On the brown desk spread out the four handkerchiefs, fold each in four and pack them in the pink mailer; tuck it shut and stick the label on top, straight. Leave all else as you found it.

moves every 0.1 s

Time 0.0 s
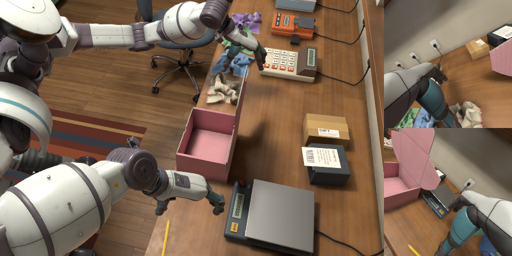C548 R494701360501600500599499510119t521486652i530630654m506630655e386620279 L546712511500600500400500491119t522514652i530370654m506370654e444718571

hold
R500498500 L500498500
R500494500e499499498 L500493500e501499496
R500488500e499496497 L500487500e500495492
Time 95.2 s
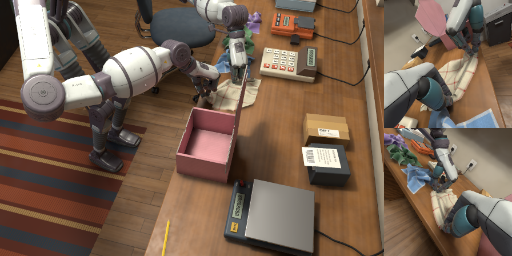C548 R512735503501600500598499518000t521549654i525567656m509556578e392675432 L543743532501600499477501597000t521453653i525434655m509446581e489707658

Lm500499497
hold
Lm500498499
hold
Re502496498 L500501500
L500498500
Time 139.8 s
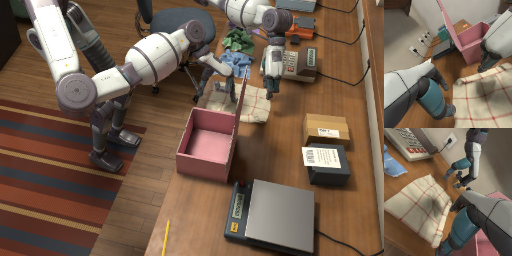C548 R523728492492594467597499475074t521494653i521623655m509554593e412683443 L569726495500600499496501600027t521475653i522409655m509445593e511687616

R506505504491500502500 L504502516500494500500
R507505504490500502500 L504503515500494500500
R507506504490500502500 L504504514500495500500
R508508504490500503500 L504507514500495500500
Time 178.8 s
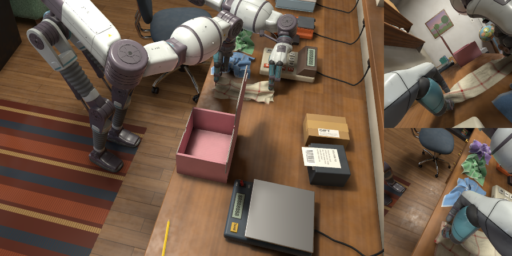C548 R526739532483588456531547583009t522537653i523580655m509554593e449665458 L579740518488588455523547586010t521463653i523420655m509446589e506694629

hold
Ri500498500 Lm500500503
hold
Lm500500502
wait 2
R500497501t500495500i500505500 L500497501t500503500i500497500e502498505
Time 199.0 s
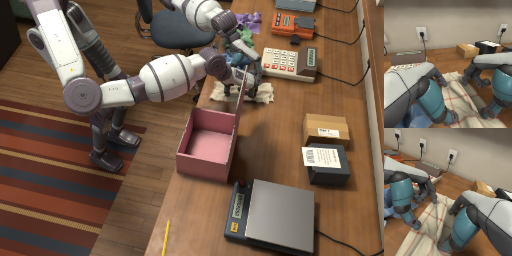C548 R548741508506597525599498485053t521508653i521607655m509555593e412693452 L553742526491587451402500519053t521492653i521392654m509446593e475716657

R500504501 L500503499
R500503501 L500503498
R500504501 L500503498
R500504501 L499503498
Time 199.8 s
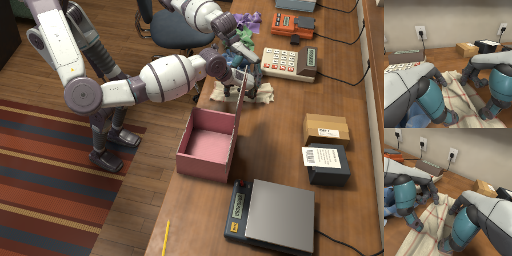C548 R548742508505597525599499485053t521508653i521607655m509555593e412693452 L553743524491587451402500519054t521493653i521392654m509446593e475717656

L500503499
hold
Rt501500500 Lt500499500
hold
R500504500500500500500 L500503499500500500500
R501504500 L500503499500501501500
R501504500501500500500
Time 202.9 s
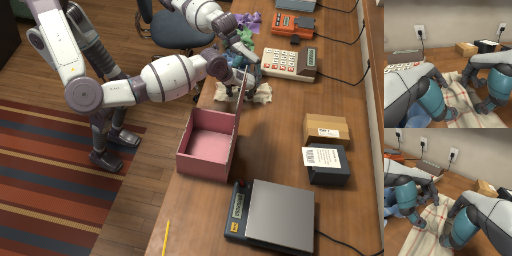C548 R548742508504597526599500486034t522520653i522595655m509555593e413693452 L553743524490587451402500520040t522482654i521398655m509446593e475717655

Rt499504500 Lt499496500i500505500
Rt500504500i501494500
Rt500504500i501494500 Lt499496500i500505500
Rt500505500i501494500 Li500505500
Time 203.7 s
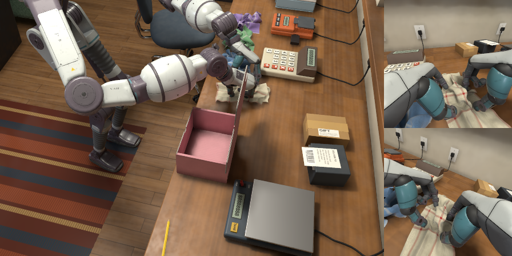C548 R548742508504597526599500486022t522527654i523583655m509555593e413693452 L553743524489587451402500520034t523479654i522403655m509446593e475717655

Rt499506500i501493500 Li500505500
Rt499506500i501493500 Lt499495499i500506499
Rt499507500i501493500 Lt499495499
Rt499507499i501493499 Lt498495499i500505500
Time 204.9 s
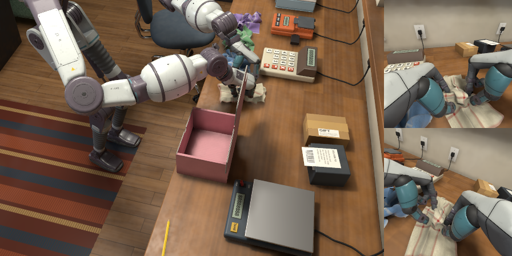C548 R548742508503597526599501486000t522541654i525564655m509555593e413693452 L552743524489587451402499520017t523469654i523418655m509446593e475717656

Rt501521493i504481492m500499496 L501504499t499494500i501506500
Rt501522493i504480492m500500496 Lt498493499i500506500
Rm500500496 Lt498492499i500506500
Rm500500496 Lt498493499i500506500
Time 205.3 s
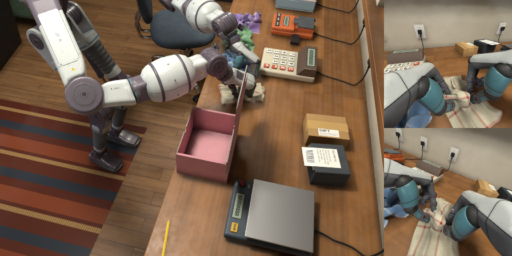C548 R548742508503597526599500486000t519544653i525563655m509554587e413693453 L553743524489587451402499520008t523464654i524425655m509446593e475717655

Ri504480492m500500496 Lt499494500i501506500
Rm500500496 Lt498494500i501507500
Rt504521494m500500496 Lt498493500i501507500
Rm500500496 Lt498492499i501507499
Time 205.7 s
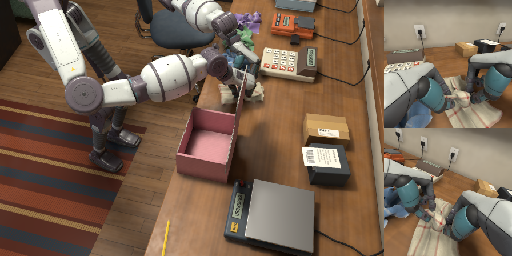C548 R548741508503597526599500486000t519544653i525562654m509554582e413693453 L552743524489587451402499520000t523460655i525433656m509446593e475717655

Lt498491499i501507499
Rt504521493i504479491m500501498 Lt498491499
Lt498491499
Rm500501499 Lt498494498
Lt499486495i502511496m500500498
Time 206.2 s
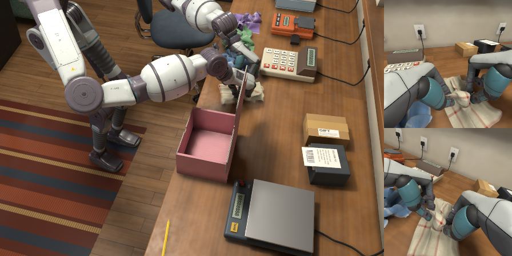C548 R548742508503597526599500486000t519544653i525563655m509555579e413693453 L552743524489587451402499520000t524457655i525436655m509446593e475717655

Lt499479493i503518493m500501496
R500505499 Lt500474491i504521491
Lm500500496
Lm500500496
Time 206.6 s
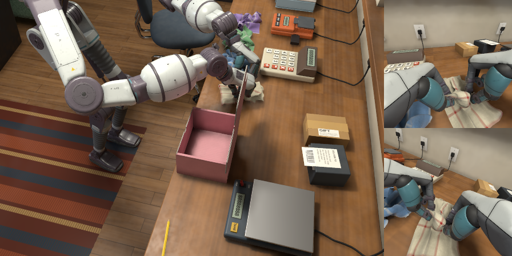C548 R548742508503597526599500486000t519544653i525563655m509556579e413693452 L552743524489587451402499520000t524457654i525437655m509446589e475717655

Lm500500496
Lm500500496
Lm500500496
Lm500500496
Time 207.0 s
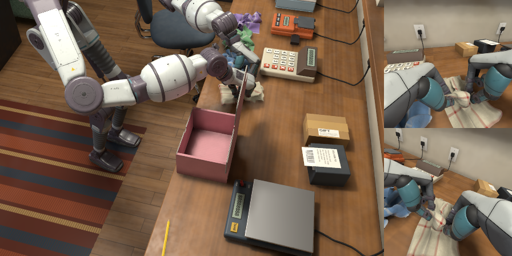C548 R548742508503597526599500486000t519544653i525563655m509556579e413693452 L552743524489587451402499520000t524457654i525436655m509446583e475717655

Lm500500497
Lm500499497
hold
Lm500498499
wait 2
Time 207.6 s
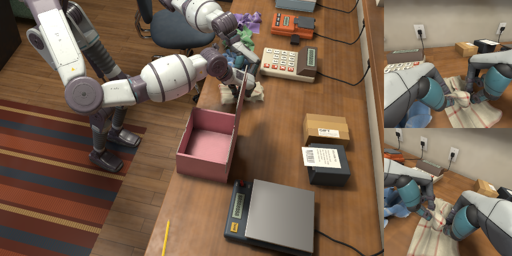C548 R548742508503597526599500486000t519544653i525563655m509556579e413693452 L552743524489587451402499520000t524457654i525436655m509444579e475717655

R500502499500501500500 L501501500
R500498499 L501497500
R501491499500502500500 L502489500501500499500
R501483499500503500500 L501481499502501499500t500478493i504519492
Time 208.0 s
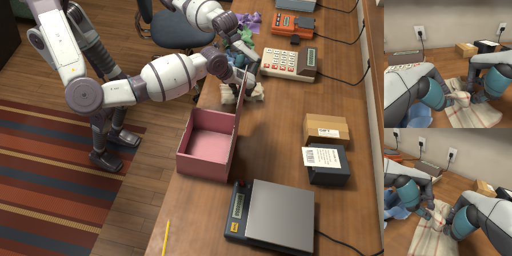C548 R548739508504597526599500483000t519544653i525563655m509556579e413693452 L553741524489587452402499520000t523456654i525436655m509444579e476717655

R501477499500504500500 L501476499502501499500t499484495i502514495m500500499
R502475499499504500500 L502475500502501499500t499486496i501512496
R504474499 L504474500
R506474498 L506474499
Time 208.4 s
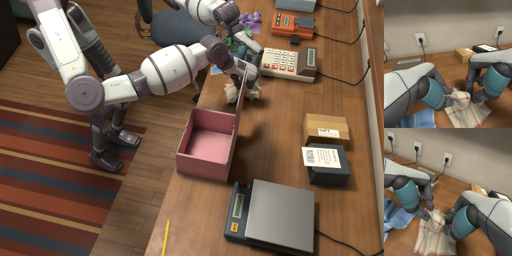C548 R549728507505597525598500479000t519544653i525563655m509556579e415691451 L554730524490588454402500521000t521456654i526436655m509444578e480714654

R508475497e510487495 L507475499e514490498
R508476497 L509476499
R509477496 L510477500
R508482497 L509482500
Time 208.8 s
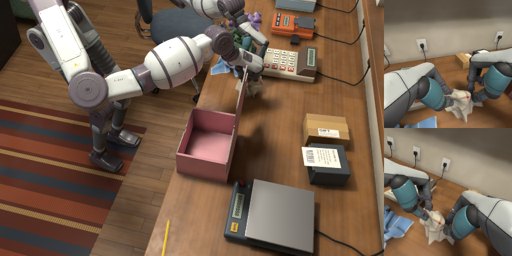C548 R552718506505597525598500479000t519544653i525563655m509556579e419686450 L558720524490588454402500521000t521456654i526436655m509444578e486710652

R507487497 L507486500t501486496
R504492497 L505492500t501484495i501514495
R502497498 Lt501482495i501515494
L501499501t502480494i503517493
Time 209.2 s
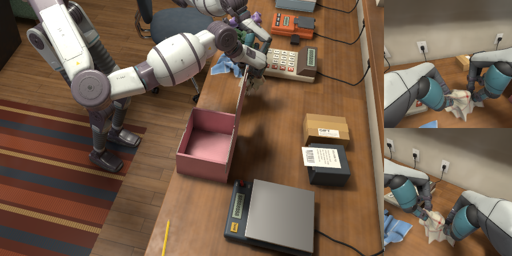C548 R554715506505597525598500479000t519544653i525563655m509556579e422684450 L559717523490588454402500522000t521455654i525436655m509444578e488709651

Lt502479493i503519492
Lt502478492i503522491
Lt502477492i503523491
hold
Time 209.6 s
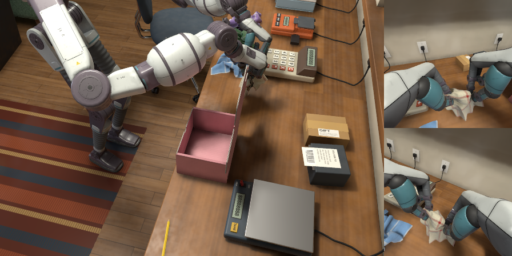C548 R554715506505597525598500479000t519544653i525563655m509556579e422684450 L559716523490588454402500522000t522455654i527436655m509444578e488709651

hold
hold
hold
hold
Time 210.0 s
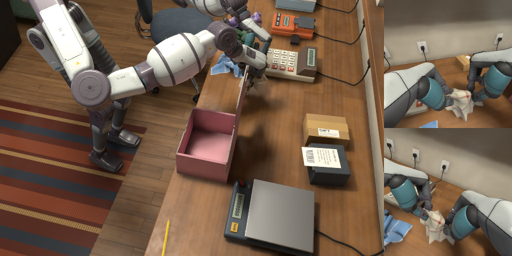C548 R554715506505597525598500479000t519544653i525563655m509556579e422684450 L559716523490588454402500522000t522455654i527436655m509444578e488709651

hold
hold
hold
hold
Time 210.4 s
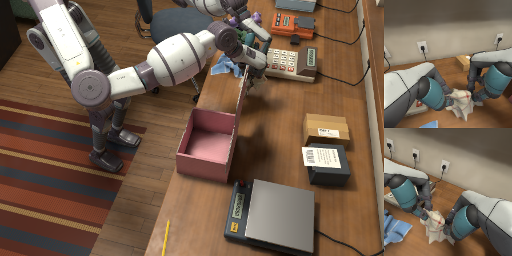C548 R554715506505597525598500479000t519544653i525563655m509556579e422684450 L559716523490588454402500522000t522455654i527436655m509444578e488709651

hold
hold
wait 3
R499500499500500499500 L500501500500501498500
R500500499500500496500 L500501500500501496500
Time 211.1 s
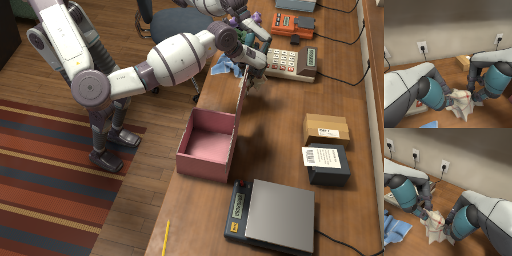C548 R554715506506597525598500479000t519544653i525563655m509556579e421684450 L559716523490588454402501522000t522455654i527436655m509444578e488709651

R500501499499500493500 L500501499499501493500
R500502500498500490500 L500500498499501490500t501479493i501519492
R500503501497501487500 L500501498499501486500t502477492i502521491
R501503501497501485500 L500502498499501484500t503479493i504520492
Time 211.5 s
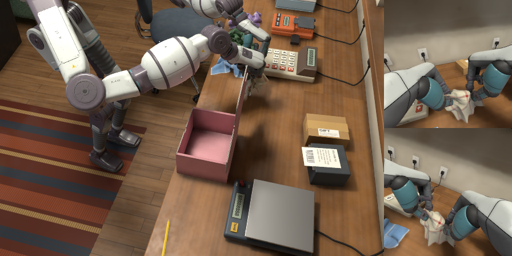C548 R555715505519596522597486479000t519544653i525563655m509556579e416688450 L560717522502588453404515523000t520455654i525435655m509444578e485711653

R500504501497500484500 L500504498498501484500t503478492i504522491
R500503500497500484500e477517503 L500503498498501484500t503480493i504520492
R499505501497500484500 L499504498497501484500t503478492i504522491
R499505501497500484500 L498505499497501484500t502477492i501523490e478512507
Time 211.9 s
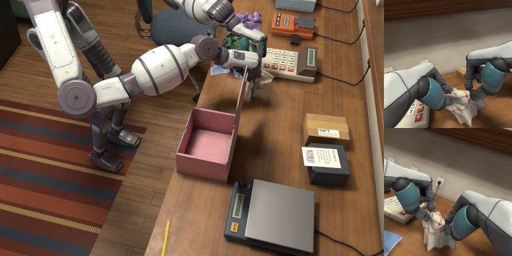C548 R556716505540590518591464480000t519544653i525563655m509556579e407696452 L561718522521584450410537524000t521454654i529436655m509444578e478715656

R498507501497500484500 L498507500496500484500e475513505
R499508502497500483500 L499508500496500484500
R499511502497500483500 L498511500496500484500
R498513502496500484500 L498512500495500484500
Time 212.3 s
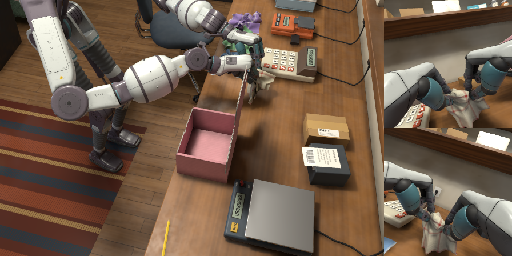C548 R557719505560579514580443482000t519544653i525563655m509556579e397706459 L561720521539574446421558522000t520454654i528436655m509444578e467721657

R496514502497500485500 L497515501496500486500
R493516503497500487500e474531538 L493517502496500487500
R485518504498501490500e470529537 L485519504497500490500
R477519506499501492500e466526535 L477520505498499493500
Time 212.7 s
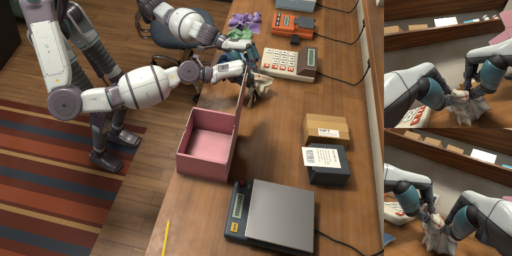C548 R554724506573568510569429485000t519544653i525563655m509556579e386718473 L559726522551563442433572519000t520454654i528436655m509444578e449729653

R474517507 L474515506499499496500
R474512507 L474512506
R474509507 L474510507t503481494i501520492
R474511507 L474511507t502483495i500518493e468503503
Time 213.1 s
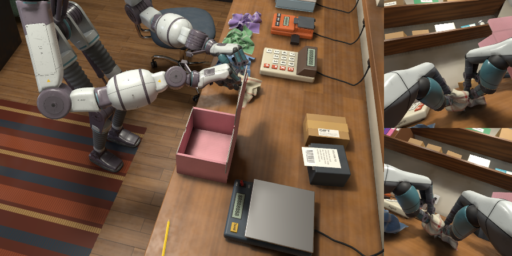C548 R543730509575565509566426485000t519544653i525563655m509556579e373724481 L548731525554561442435574518000t519454654i526435655m509444578e432733652

R474510507 L474509507t503488497i501512496e469502504
R474509507 L474509506i502512496e469502502
R474510507 L474511506e467502501
R475510506 L475510506e467501500
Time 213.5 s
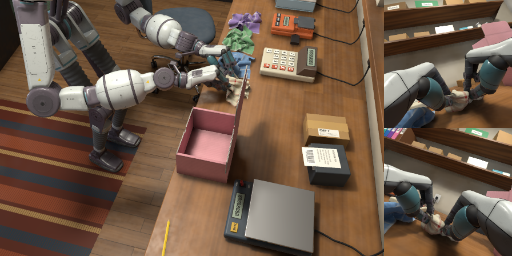C548 R532734512575565509566426485000t519544653i525563655m509556579e362726486 L537735528554561442435574518000t519455654i525436655m509444578e419733654

R478509506 L478510505e469500498
R481509506 L481509504e472500497
R487507504 L486507503e479499498
R492505502 L491505502
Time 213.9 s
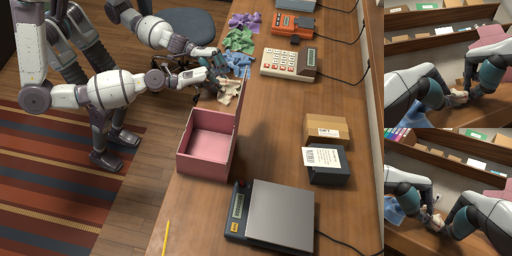C548 R524738514575565509566426485000t519544653i525563655m509556579e353727491 L529739530554561442435574517000t518455654i525436655m509444578e408733653

hold
R499501500
hold
hold
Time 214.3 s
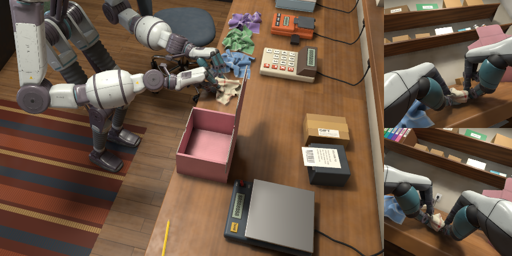C548 R523738514575565509566426485000t519544653i525563655m509556579e352727492 L528740531554561442435574517000t518455654i525436655m509444578e406733653

Ri504479491 Lt504488496m500500501
R500499500t504513496i502488495m500499503 L500499500t504493497i501505498m500501504
Rt503499499i499508501m500500507 L500498500t503504499i498488501m500501507
R500498500t502489500i497522501m500497510 L500498500t503511499i498483500m500502510
Rt503487501i498520500m500499510 Lt502512500i497478500m500501510
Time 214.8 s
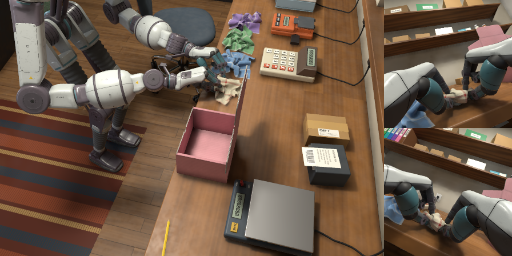C548 R523737514575565509566426485006t521539653i523577656m509553588e352727491 L528739531554561442435574517006t521462653i524424655m509446588e407733654

R500498500t501490501m500500503 L500499500i498488499
Ri499503499m500500503 L500498500t500503500i500496500
R500498500t500499500m500501502 Lm499500502
Ri500499500
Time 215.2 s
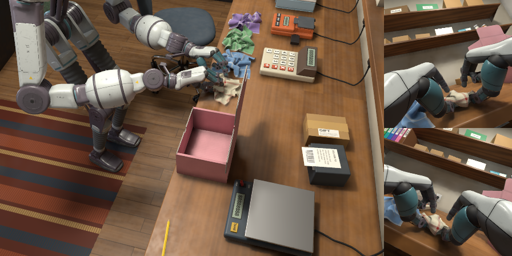C548 R523737514575565509566426485016t522532653i523584655m509554592e352726491 L528738531554561442435574517015t522467653i523416655m508446593e407733654

hold
hold
R497500500t500499500i500502500 L497499501t500502500i499498500
R493499501 L493499502
R487497502 L488497506
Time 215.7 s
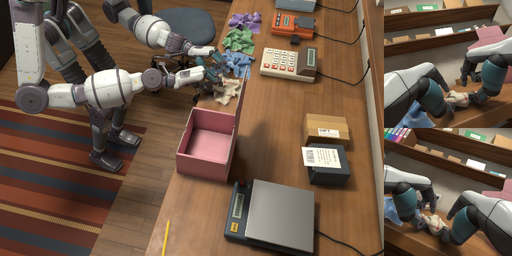C548 R521736514575565509566426485018t522531653i523585655m509555593e351726491 L526738531554561442435574517018t521469653i523415655m508446593e406733654

R482495503 L484495509
R480492503499501503500 L482491514502499503500
R481488503498503508500t500498500i500501500 L484487518505497507500t500501500i500499500
R489485502498503512500t500495500i499504500 L492484518507498510500t500505500i499495499
